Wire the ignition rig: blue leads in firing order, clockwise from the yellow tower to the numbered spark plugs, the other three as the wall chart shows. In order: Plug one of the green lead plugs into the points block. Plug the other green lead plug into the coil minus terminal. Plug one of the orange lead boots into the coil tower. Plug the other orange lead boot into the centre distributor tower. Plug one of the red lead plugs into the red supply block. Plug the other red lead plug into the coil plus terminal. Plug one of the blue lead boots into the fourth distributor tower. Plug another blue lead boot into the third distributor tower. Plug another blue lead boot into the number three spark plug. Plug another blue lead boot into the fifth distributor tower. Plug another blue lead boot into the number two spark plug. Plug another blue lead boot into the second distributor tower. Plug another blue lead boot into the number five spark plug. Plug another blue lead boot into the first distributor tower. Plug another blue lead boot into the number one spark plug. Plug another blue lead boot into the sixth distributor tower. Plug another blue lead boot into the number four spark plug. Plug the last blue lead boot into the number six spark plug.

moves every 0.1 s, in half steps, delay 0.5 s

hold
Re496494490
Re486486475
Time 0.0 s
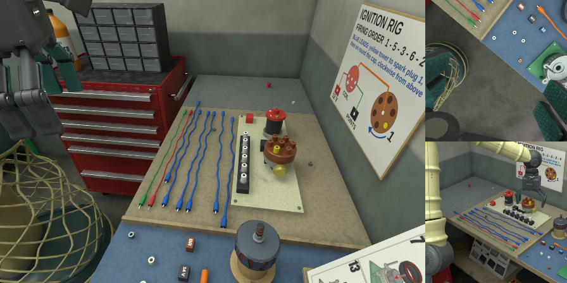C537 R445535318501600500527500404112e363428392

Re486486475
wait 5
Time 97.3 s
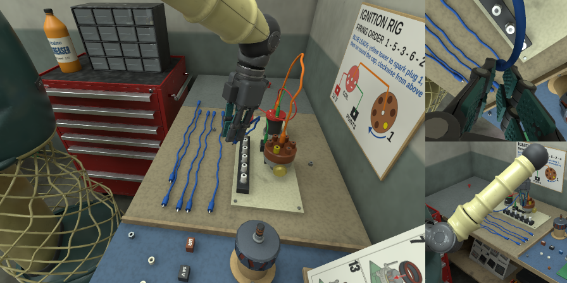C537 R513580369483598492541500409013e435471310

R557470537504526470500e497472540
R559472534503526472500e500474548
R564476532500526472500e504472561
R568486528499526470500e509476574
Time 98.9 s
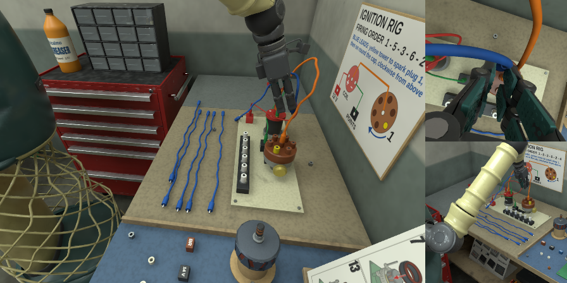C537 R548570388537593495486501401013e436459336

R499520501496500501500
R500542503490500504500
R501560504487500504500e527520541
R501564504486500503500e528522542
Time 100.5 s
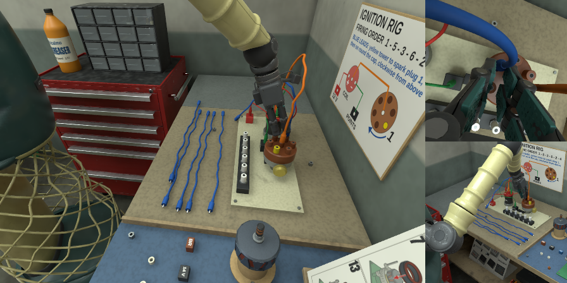C537 R548590389535593486486490402013e445466349

hold
R499508499
R499498499
R499496499
hold
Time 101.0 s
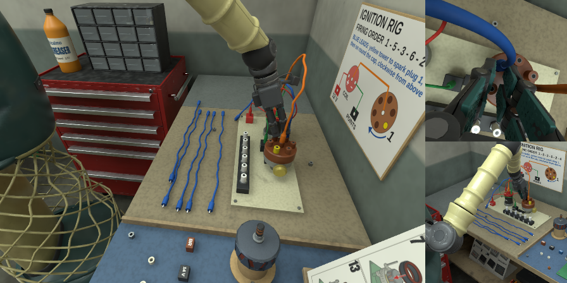C537 R548591389536592486486491401013e445466350

hold
R497496500499500501510
R497496500499500501506
hold
hold
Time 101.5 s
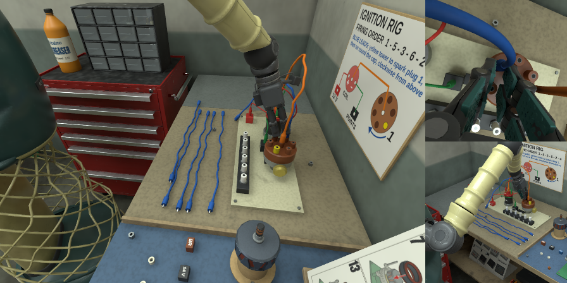C537 R549591389534593486486490401013e445466349

R499490501e497498494
R499470501e490490487
R487450499501496504500e482482470
R472436497503486511500e476482445
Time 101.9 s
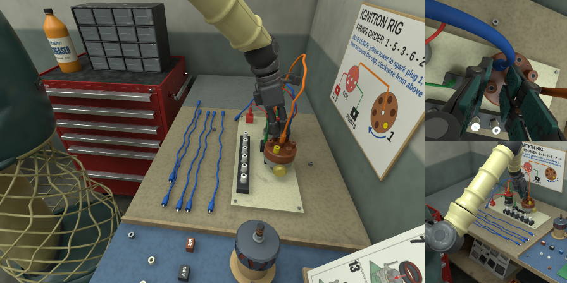C537 R548591389534593486486490401023e445466349

R453438493501478518500e474488427
R438452486501474524500
R426468483501472527500
R422476482499472527500
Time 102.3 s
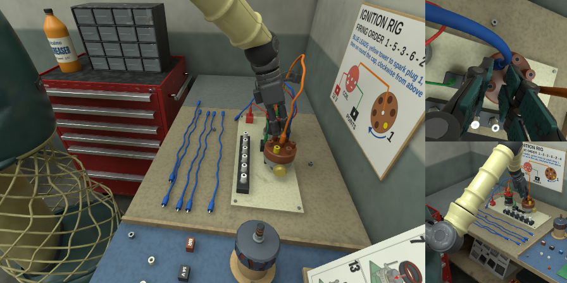C537 R548588389533593486486490401019e444465347

R419480482499472527500e477504438
R417486482497470528500e480506441
R418492478494470528500e484506453
R425496476493472527500e489504466
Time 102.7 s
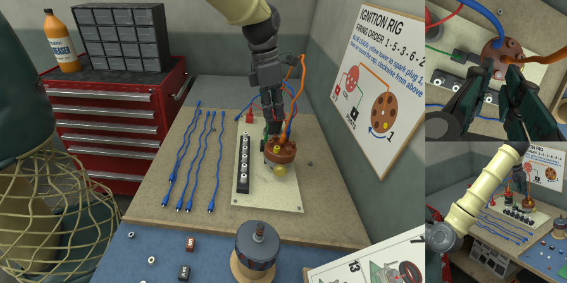C537 R539576387524597491501490400019e438462333

R433500479493472527506e493506476
R439504479490472527500e499508487
R448508476487472527507e506510497
R455514475487472527500
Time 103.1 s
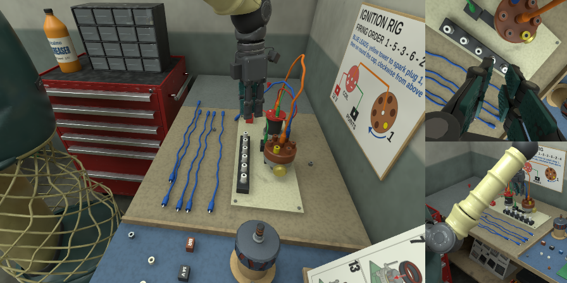C537 R522572383507600493524492403019e433461320

R463520475486474525504
R472524475483474525500
R480528475482474524504
R489532475482472521500
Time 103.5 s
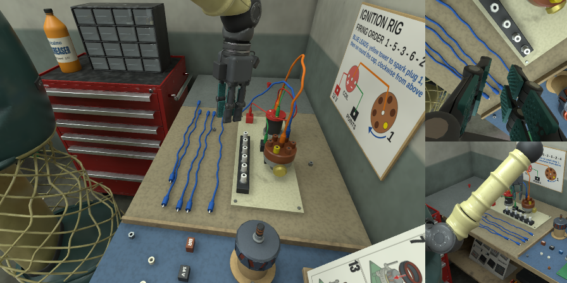C537 R507571378491599487545493411025e431462314

R493534473482472521503e531520537
R493534473480474520500e533520538
R494532475479474518505e530518544
R497530477477474517500e528514548
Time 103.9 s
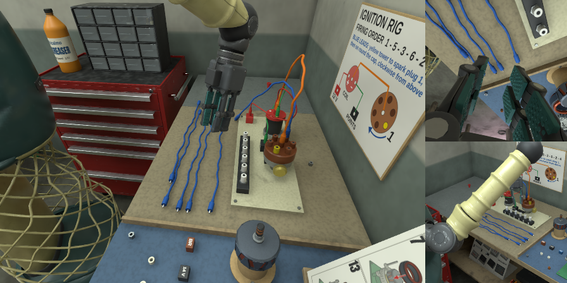C537 R499575372477594474563495423032e434464316

R497530480476472516504
R497528480477472514500
R497526480479472513500
R499522482477472511500
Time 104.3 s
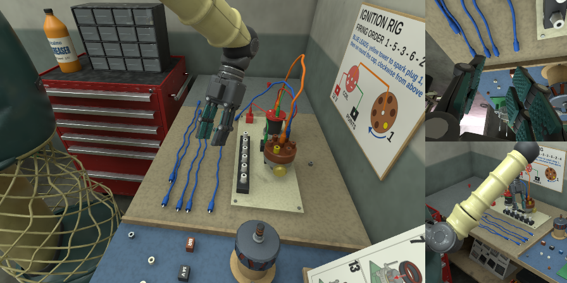C537 R497583366470585456578496438040e440468324

R497524483476470510500e517512548
R499526484476470507500
R499534482476472507500
R499546476477472506500
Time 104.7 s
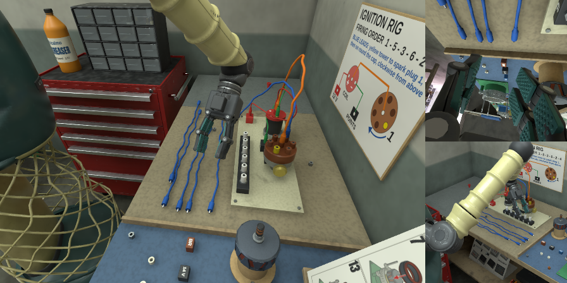C537 R497589361471572437590498456049e446471335

R499548476482478504500e521528535
R497540480490486501500
R499526487494494500500
hold
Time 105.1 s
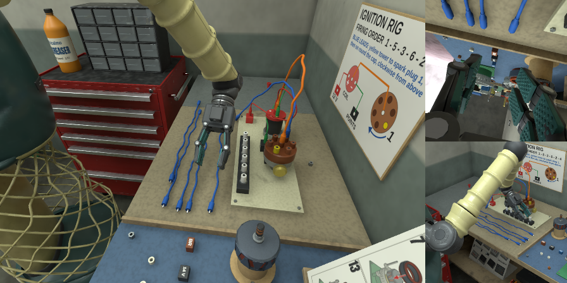C537 R497595357481558421597499476049e449473345

hold
R499498501
hold
R500508494501504499472
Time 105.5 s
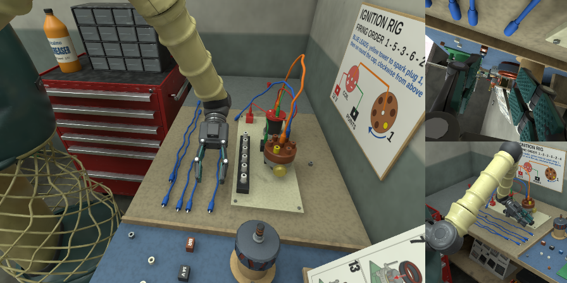C537 R497604352493546412600500492049e454479353

R501522487501510499500
R501534482500516500500
R501542479500518500500e520542483
R501540482501514499500
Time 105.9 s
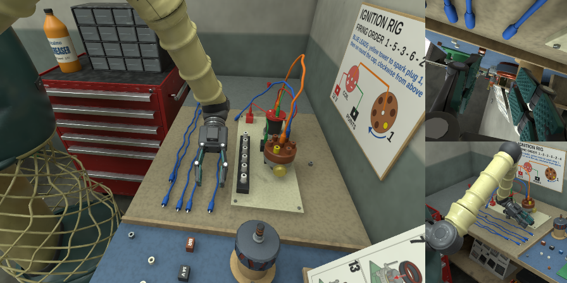C537 R496606351493545411600500493049e454480354

R500534489501508499500
R499524499
R497522503
R499518501
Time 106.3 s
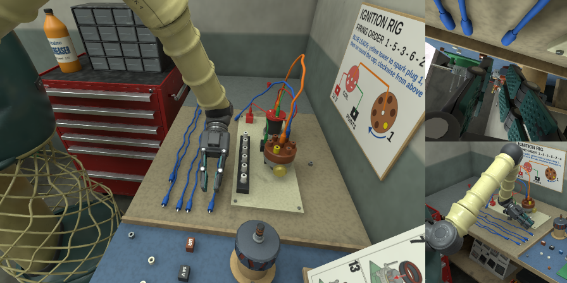C537 R497610349488546412599500486021e456484354

hold
hold
R499500501500500500479
hold
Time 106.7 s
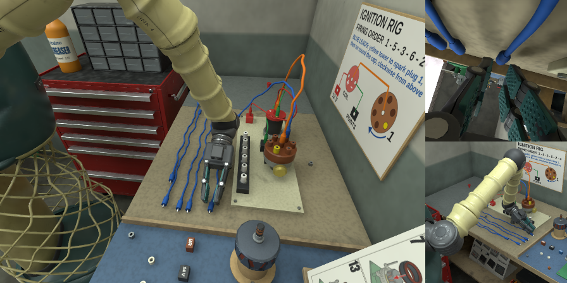C537 R497618346481546413598499479021e459490352

hold
hold
hold
hold
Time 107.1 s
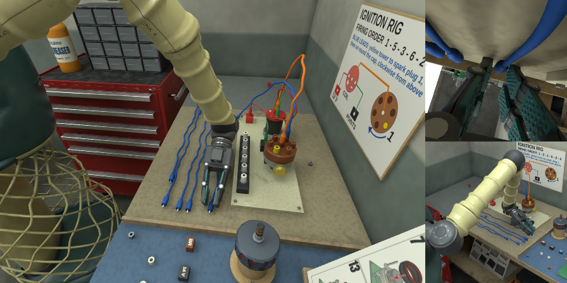C537 R497620346482546413598499479021e460492353

R500476500
R501452501504502499500e483466477
R506436511514512497500e473454453
R510432518521522496500e470458442
R518438524525526491500e473466442
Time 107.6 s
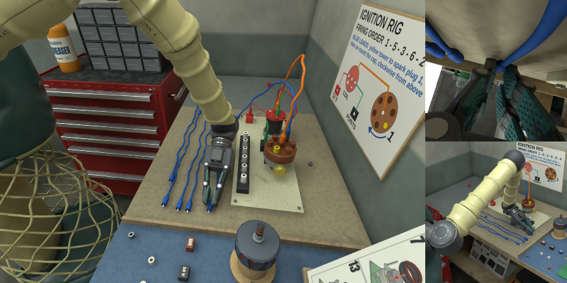C537 R497620346481546413598499479013e460492353

R523450528527526490500e477476446
R524458532525526489500e482484453
R524464532524526487500e484490459
R524468535524526487500e486494460
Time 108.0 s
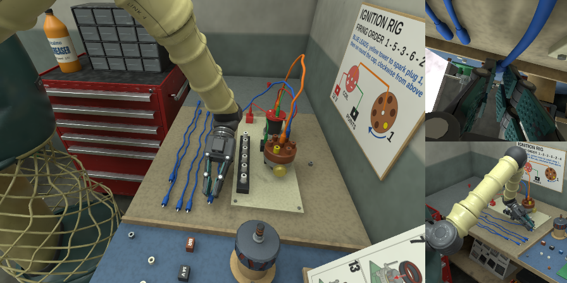C537 R498610348478552418596499473013e457486348

R523472534525526486500
R524472532524526484500
R523472531523526483500
R521474532521526482500
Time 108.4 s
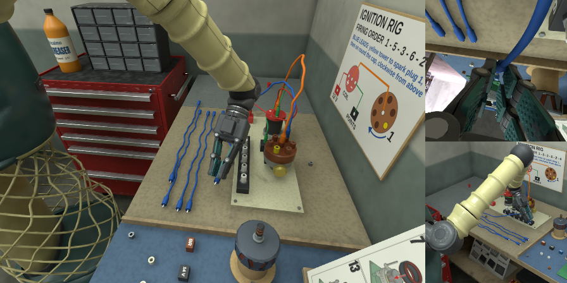C537 R503599354468569435589499455013e452480337

R520476531521526482500
R518478527520528480500
R518478527518528479500e480494460
R516480527517528477500e480494460
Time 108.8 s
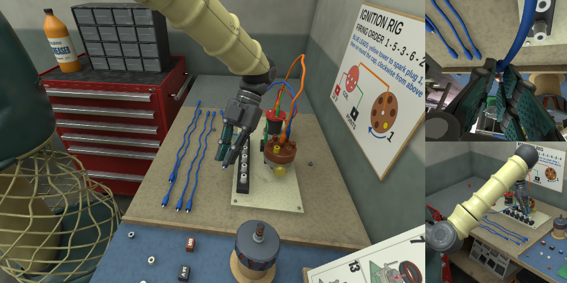C537 R508593361465582455579499438013e448478329

R513482527516528479500
R513482524516528479500
R514482523514526477500
R516480524511526475500
